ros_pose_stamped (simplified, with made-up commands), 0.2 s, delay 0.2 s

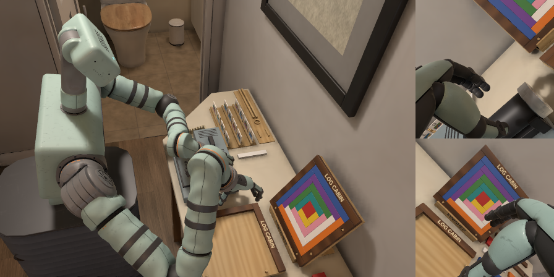R 458 -298 259, 0 0 -100, 100 0 0, 81, tips 13 -10 103, 18 89 104, 3 90 105. L 489 -77 109, 26 -1 -97, -97 -1 -26, 48, tips 13 -9 104, 17 -69 105, 3 -69 105. Base. Camera 206 -782 1013, 22 67 -71, 96 -26 5
right_pose: {position: {x: 0.4583, y: -0.2976, z: 0.2590}, orientation: {x: -0.707, y: -0.707, z: 0.001, w: 0.001}}
right_gripper: {position: 0.0806}
right_thumb: {thumb_x: 0.0126, thumb_y: -0.0103, thumb_z: 0.1033}
right_index: {index_x: 0.0178, index_y: 0.0890, index_z: 0.1043}
right_middle: {middle_x: 0.0034, middle_y: 0.0896, middle_z: 0.1053}
left_pose: {position: {x: 0.4886, y: -0.0767, z: 0.1090}, orientation: {x: -0.706, y: 0.696, z: -0.096, w: 0.088}}
left_gripper: {position: 0.0477}
left_thumb: {thumb_x: 0.0126, thumb_y: -0.0088, thumb_z: 0.1044}
left_index: {index_x: 0.0174, index_y: -0.0690, index_z: 0.1051}
left_middle: {middle_x: 0.0032, middle_y: -0.0691, middle_z: 0.1051}
base: {forward: 0.0000, left: 0.0000, turn_left: 0.000}

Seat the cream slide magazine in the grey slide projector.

right_pose: {position: {x: 0.4617, y: -0.2885, z: 0.2591}, orientation: {x: -0.696, y: -0.718, z: 0.004, w: -0.030}}
right_thumb: {thumb_x: 0.0126, thumb_y: -0.0068, thumb_z: 0.1038}
right_index: {index_x: 0.0178, index_y: 0.0855, index_z: 0.1048}
right_middle: {middle_x: 0.0034, middle_y: 0.0856, middle_z: 0.1053}
left_pose: {position: {x: 0.4886, y: -0.0715, z: 0.1337}, orientation: {x: -0.703, y: 0.700, z: -0.093, w: 0.084}}
left_gripper: {position: 0.0474}
left_thumb: {thumb_x: 0.0127, thumb_y: -0.0089, thumb_z: 0.1045}
left_index: {index_x: 0.0174, index_y: -0.0688, index_z: 0.1051}
left_middle: {middle_x: 0.0033, middle_y: -0.0697, middle_z: 0.1051}
